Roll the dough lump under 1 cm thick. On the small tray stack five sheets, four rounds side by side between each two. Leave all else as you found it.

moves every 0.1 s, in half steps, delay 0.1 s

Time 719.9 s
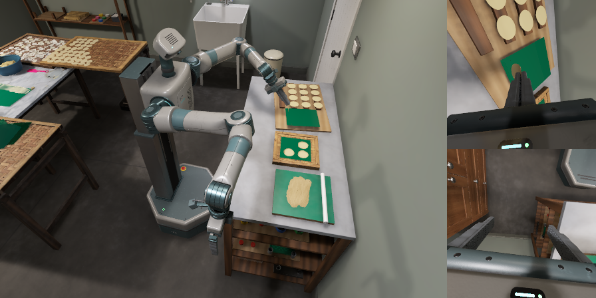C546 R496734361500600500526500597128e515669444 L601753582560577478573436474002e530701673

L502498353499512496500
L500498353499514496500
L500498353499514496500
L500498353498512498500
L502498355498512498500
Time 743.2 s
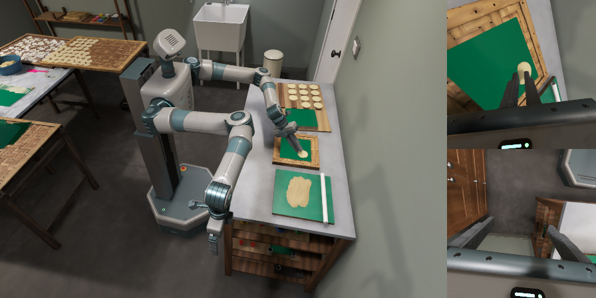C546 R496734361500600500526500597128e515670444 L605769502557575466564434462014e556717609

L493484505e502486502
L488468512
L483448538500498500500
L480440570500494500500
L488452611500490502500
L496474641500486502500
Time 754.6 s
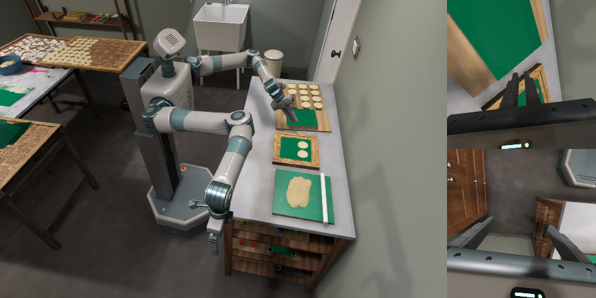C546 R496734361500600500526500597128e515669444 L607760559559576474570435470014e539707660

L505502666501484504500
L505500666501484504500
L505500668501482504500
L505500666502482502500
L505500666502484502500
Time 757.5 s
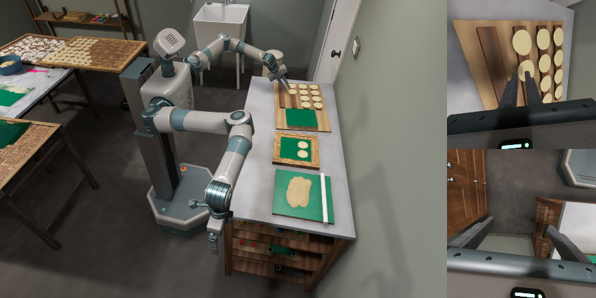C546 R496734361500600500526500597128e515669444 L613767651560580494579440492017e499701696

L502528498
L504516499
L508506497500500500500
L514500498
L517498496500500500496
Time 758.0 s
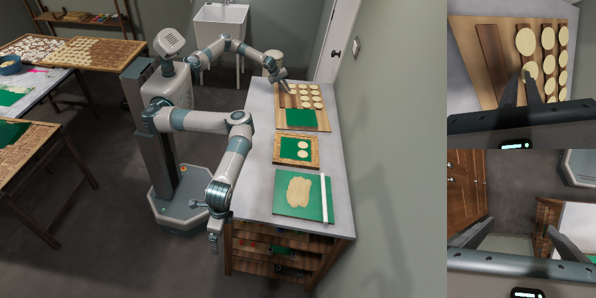C546 R496734361500600500526500597128e515669444 L615772651560580494580440492017e501701695

L512496498
L506492497500500500496
L500488500
L498486500500500500497
hold
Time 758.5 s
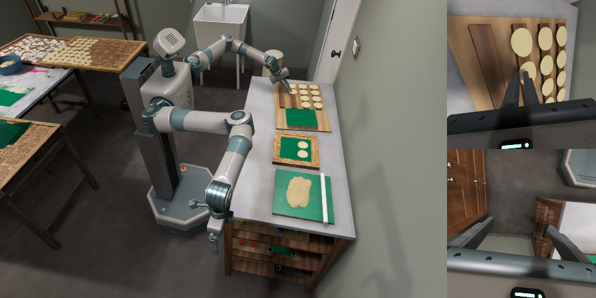C546 R496734361500600500526500597128e515669444 L617771651560580494580440492004e503702694

L498494500500500500497
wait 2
L496496497
L496494497
L498480498500500500506
L498460498
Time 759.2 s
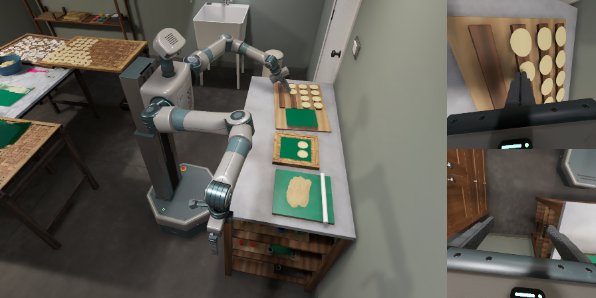C546 R496734361500600500526500597128e515669444 L617771651559580494580440492002e502701694

L497426494
L495402481
L492408444500504498500
L487432403500508498500
L485462373500510498500
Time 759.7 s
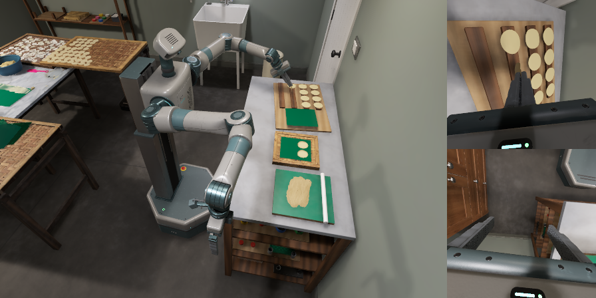C546 R496734362500600500526500597128e515669444 L617757648560580494580440492002e502699694

L483482360500512498500e555500467
L482494354498512498500
L482496354498512498500
L482498354498512498500
L482498354498512498500
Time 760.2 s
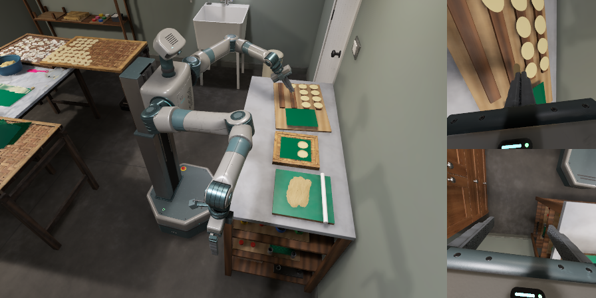C546 R496734361500600500526500597128e515669444 L613753617560579489578439485002e515700686

L482498354498514498500
L480498354498514498500e574510432
L480498354498514498500e575508426
L480498354499512496500e576508418
L482498354499512496500
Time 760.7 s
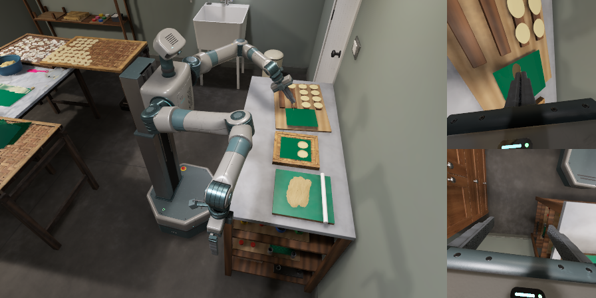C546 R496734361500600500526500597128e515669444 L610753587560578482575438479002e530702672

L482496354499512496500
L482498354500512498500
L482498356500512498500
L482498356498512498500
L482498356499512496500e558504387
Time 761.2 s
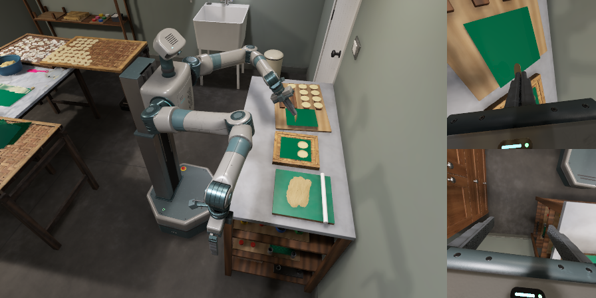C546 R496734361500600500526500597128e515669444 L607753557560577477572436473002e544705652

L480498356499512496500e552506386
L480496356499512496500e547506381
L480496356498512498500e541510379
L482498356498512498500e536508374
L482498356498514498500e530508375
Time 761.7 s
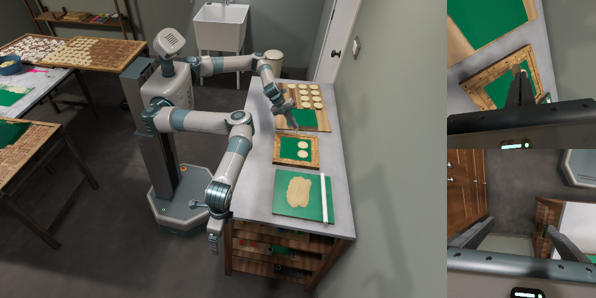C546 R496734361500600500526500597128e515669444 L603753527559576472568435467002e554706628

L479500360498512498500e523506378
L475516377498512498500
L469532405498510498500
L456544453
L446546498
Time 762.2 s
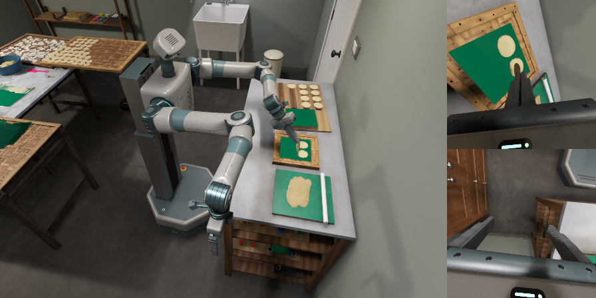C546 R496734361500600500526500597128e515669444 L598756501557575467565434462002e557709608

L442546524
L445546533500500500500
L456544528
L467538520
L480524511
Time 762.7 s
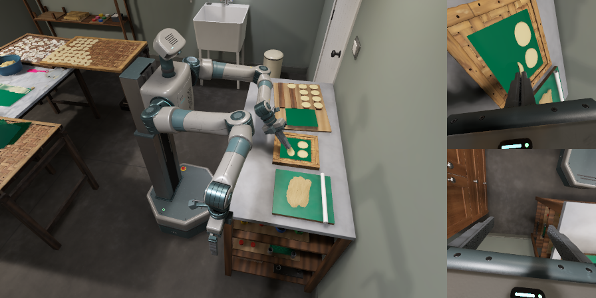C546 R496734361500600500526500597128e515669444 L588765504558574466564433462002e556715612

L489512507500500500512
hold
hold
hold
hold
hold
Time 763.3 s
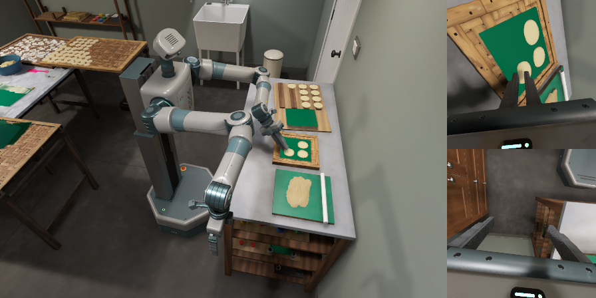C546 R496734361500600500526500597128e515669444 L586769505558574466564433462014e555717613

hold
hold
L499498506
hold
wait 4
L493484505
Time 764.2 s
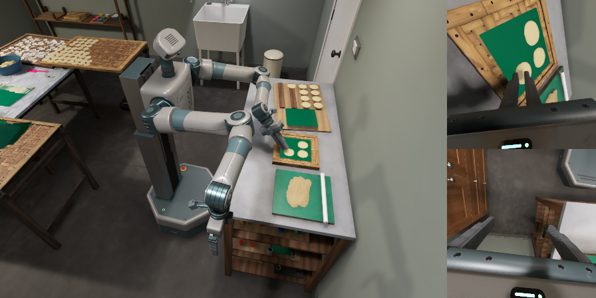C546 R496734361500600500526500597128e515669444 L586769506558574466564433462014e555717613

L488466514
L486448544500498500500
L489442579500494502500e495462564
L501456619500492502500e484464603
L516476648502490502500
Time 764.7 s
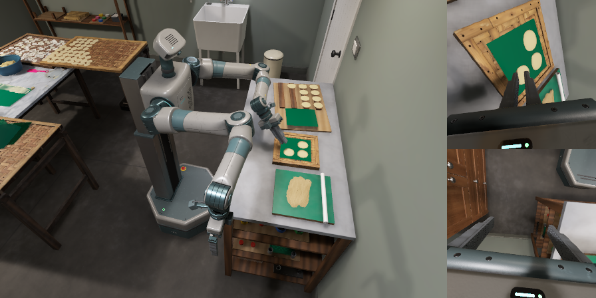C546 R496734361500600500526500597128e515669444 L585760516558575467565433464014e554712623

L525492665502488502500
L529498670502486502500
L529500672502486502500
L529500670501486504500
L529500672501486504500e421478634
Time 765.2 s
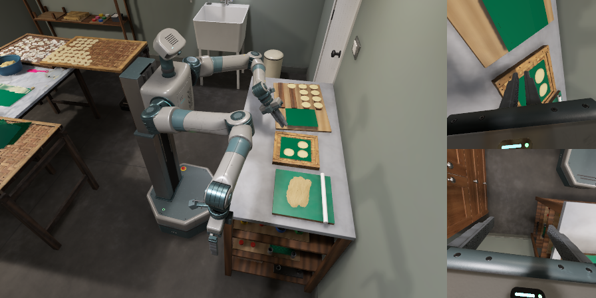C546 R496734361500600500526500597128e515669444 L590759547559576473569435469014e546709647

L529500672502486502500e413476629
L529500672502486502500e408474620
L529500670502488502500
L531500670502488502500
L531500670502486502500
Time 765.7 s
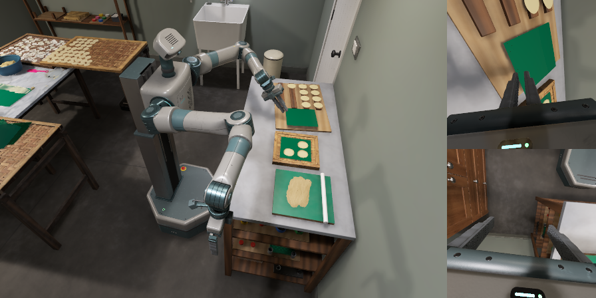C546 R496734361500600500526500597128e515669444 L597760586560577479573437475014e524704678

L529500670500486502500
L529500670500486502500
L529498670502486502500
L529498670502486502500
L529498670502486502500
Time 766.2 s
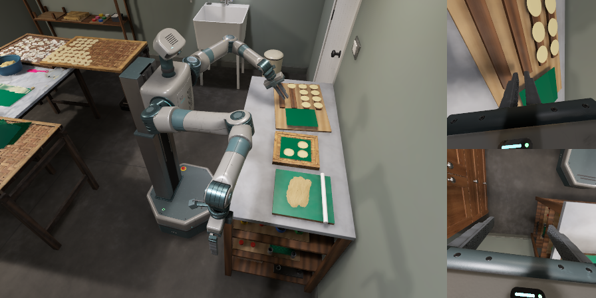C546 R496734361500600500526500597128e515669444 L604760618560578485576438482014e508701691

L527500669502486502500
L527498669502486502500
L527500669502486500503
L530504662502488500500
L528512645502488500500
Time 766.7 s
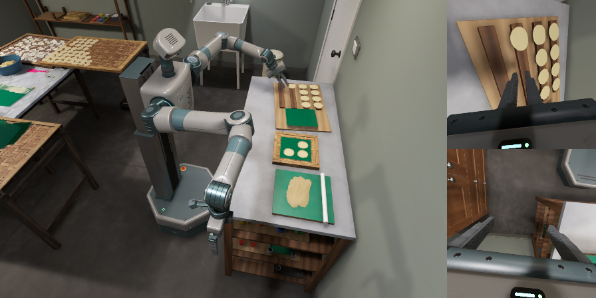C546 R496734361500600500526500597128e515669444 L611761657560580492579440489017e494698699

L526524603
L520530557
L513524522
L505512507
L500502502500498500500
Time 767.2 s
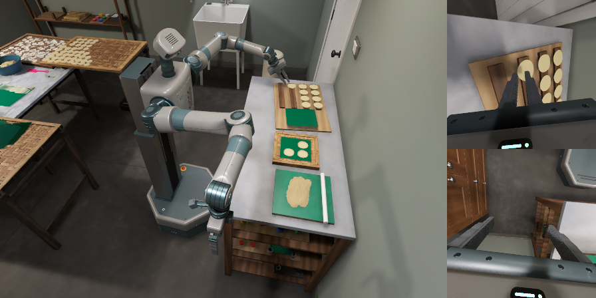C546 R497734361500600500526500597128e515669444 L615766670560580494579440492017e494699699

hold
hold
hold
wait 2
L497496494
hold
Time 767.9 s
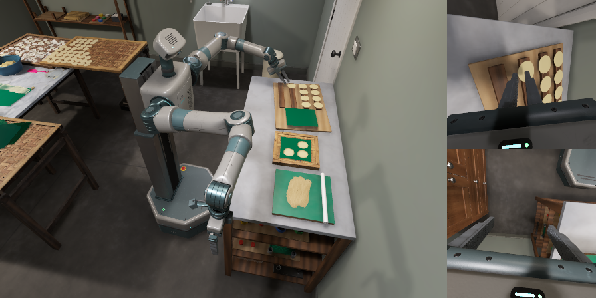C546 R496734361500600500526500597128e515669444 L615766670560580494580440493017e494699699

hold
hold
hold
L500512498
L502526498
L502532498
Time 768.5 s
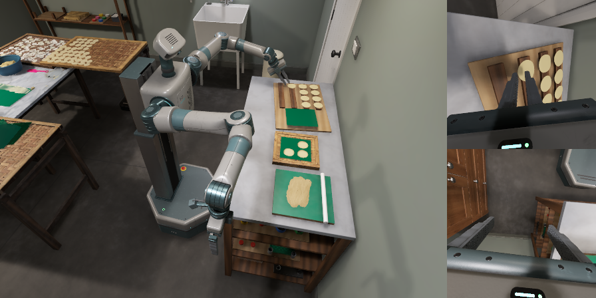C546 R496734361500600500526500597128e515669444 L615767670560580494580440493017e494699698

L502526498
L506514499e517500494
L508506497
L514500498
L514498498500500500496
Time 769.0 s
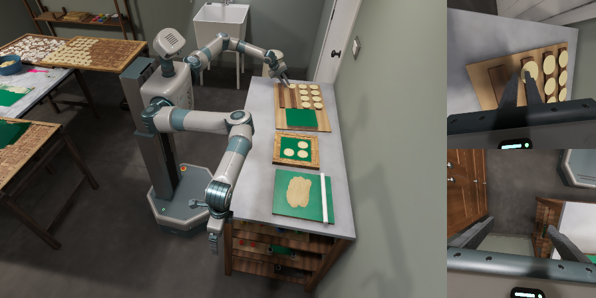C546 R496734361500600500526500597128e515669444 L617772670560580494580440492017e496700697

L512496498
L506492497500500500496
L500488498
L498486498500500498497
hold
